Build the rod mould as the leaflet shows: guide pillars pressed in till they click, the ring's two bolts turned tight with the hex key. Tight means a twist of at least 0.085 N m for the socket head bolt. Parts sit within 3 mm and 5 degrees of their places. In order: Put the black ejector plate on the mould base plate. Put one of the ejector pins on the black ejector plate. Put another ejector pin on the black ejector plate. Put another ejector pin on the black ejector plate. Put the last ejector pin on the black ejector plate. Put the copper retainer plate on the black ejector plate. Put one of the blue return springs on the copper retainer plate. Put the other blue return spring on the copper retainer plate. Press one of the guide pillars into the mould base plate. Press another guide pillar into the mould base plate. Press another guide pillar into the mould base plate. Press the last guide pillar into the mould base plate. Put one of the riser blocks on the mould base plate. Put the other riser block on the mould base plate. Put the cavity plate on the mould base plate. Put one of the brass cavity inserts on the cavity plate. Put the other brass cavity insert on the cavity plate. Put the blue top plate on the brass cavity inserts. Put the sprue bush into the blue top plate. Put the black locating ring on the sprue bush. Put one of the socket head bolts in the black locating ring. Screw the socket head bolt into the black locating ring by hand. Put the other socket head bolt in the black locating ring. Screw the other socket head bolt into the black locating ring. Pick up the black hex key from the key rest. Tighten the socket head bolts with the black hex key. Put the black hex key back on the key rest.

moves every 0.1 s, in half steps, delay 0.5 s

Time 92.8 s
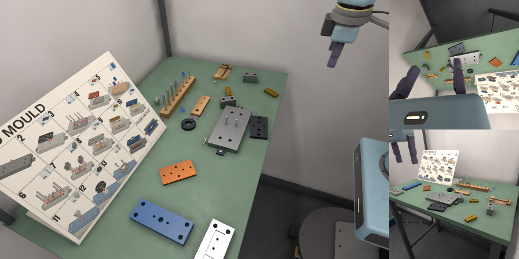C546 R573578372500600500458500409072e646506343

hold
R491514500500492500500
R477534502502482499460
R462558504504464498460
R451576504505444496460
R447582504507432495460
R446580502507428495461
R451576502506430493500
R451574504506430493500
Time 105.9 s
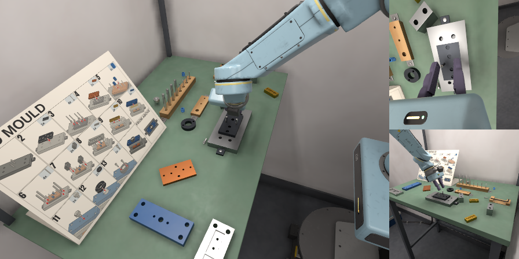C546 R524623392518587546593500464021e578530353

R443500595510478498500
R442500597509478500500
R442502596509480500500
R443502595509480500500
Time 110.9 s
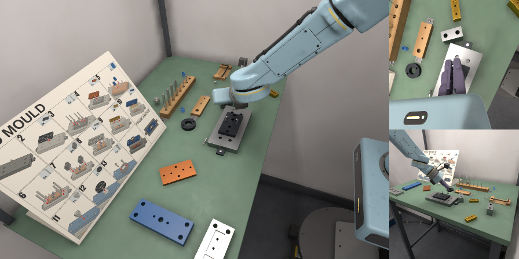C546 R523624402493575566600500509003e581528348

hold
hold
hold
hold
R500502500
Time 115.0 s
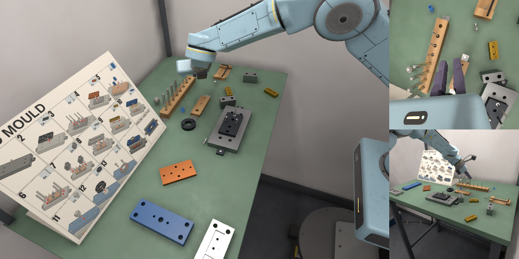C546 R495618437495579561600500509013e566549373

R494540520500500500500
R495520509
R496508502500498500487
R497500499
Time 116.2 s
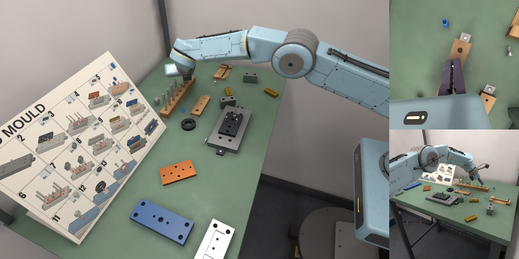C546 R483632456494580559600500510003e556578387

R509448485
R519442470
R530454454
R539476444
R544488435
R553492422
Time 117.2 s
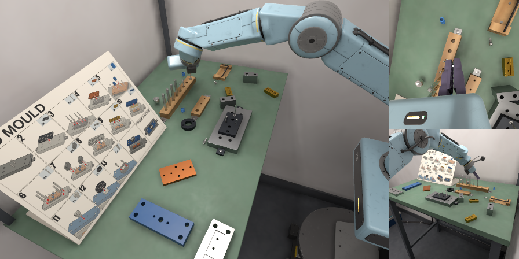C546 R489620446494580559600500510003e562558380

R562502407
R562506407
R557512411500502500500
R544522431
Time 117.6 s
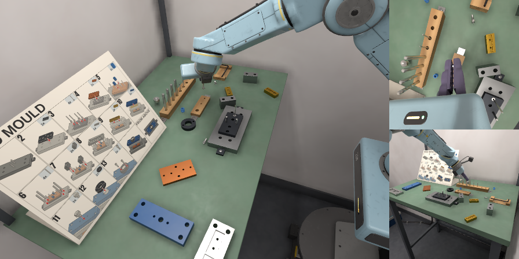C546 R501619428493580559599501510003e570541367

R527530453
R515524478
R506514493
hold
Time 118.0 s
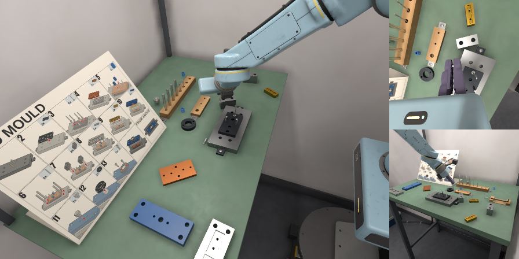C546 R515620407493580559599501510003e579529354

hold
hold
R498500501
hold
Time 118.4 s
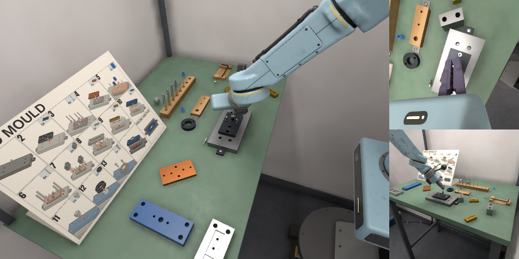C546 R522625395494580559600501509003e581527348

hold
hold
R500502500
R500506500
R498508501
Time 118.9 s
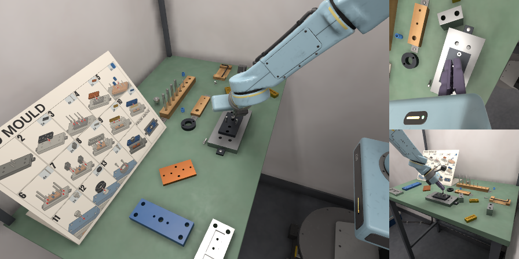C546 R522625395494580559600501509003e581528348

R498508501
R500508500
R502508499
R500512500
R500514500
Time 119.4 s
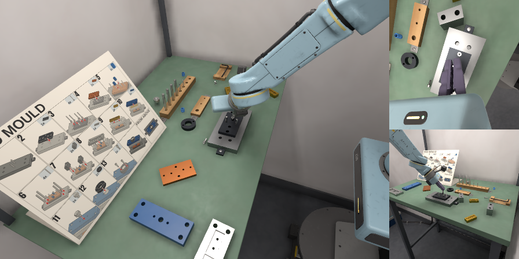C546 R522626395494580559600501509003e580528348

R500500500500500500500
R500500500499500498500
hold
hold
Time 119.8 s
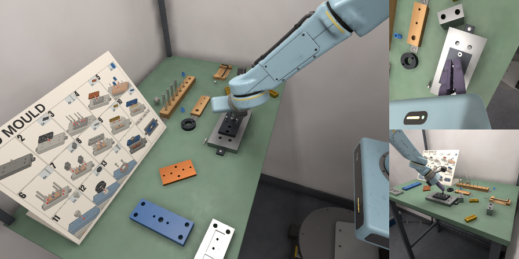C546 R522627396493580560600502509003e580528348

hold
hold
R500502500
hold
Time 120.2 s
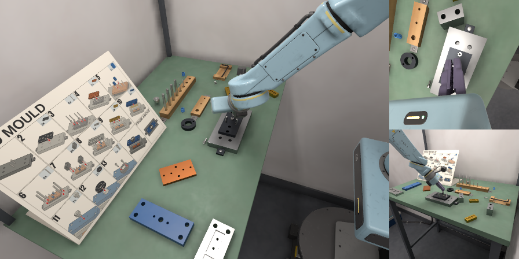C546 R522627395494580560600501509003e580528348

R498504501
hold
R499504498
hold
R501504497
R502504499497500499500
hold
R501504502
hold
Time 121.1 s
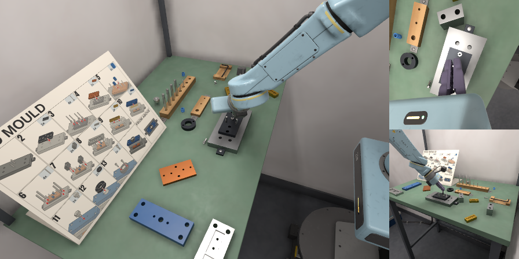C546 R522627395494580560600501509003e579529348

R499504503
R497504503
R496504502
R497504499
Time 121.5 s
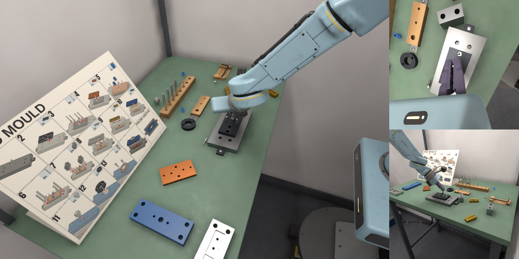C546 R522627395494580559600501509003e580528348

R500504496
hold
R503504497
R504504500
R505504502
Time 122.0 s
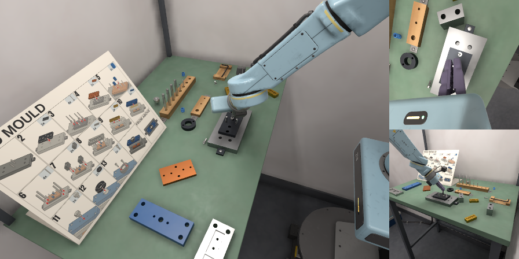C546 R521627396494581559600501509003e579529348

R502504504
R498502505
R497500503
R498502501
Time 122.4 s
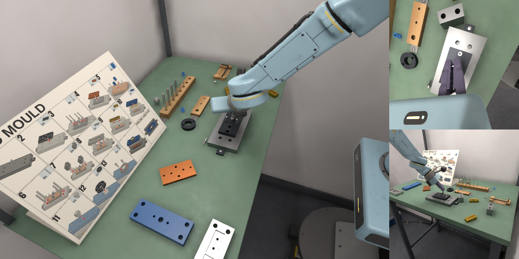C546 R522627395494580559600501509003e580529348

R498506501
R498508501
R498508501
hold
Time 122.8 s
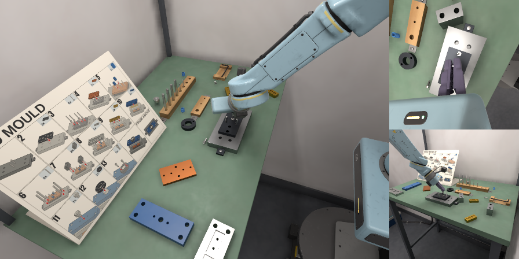C546 R522627395494581559600500509003e580529348

hold
R498500501
hold
hold
